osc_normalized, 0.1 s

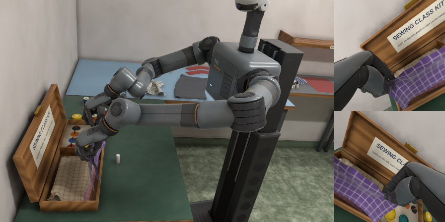R 636 -1 996, 2 7 -100, 98 -18 0, 0, tips 15 43 123, 24 53 126, 6 57 122, -14 43 56. L 668 187 995, -1 -6 -100, -99 17 0, 0, tips 17 -40 123, 24 -55 125, 6 -52 124, -14 -42 56. Camera 715 984 1625, -31 -82 -48, -95 29 12

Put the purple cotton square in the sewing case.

[0.004, 0.001, -0.025, 0.000, 0.000, 0.000, 1.00, 0.000, 0.000, 0.000, 0.000, 0.000, 0.000, 0.000, 0.000, 0.000, 0.000, 0.000, 0.000, 0.006, 0.000, -0.022, 0.000, 0.000, 0.000, 1.00, 0.000, 0.000, 0.000, 0.000, 0.000, 0.000, 0.000, 0.000, 0.000, 0.000, 0.000, 0.000]
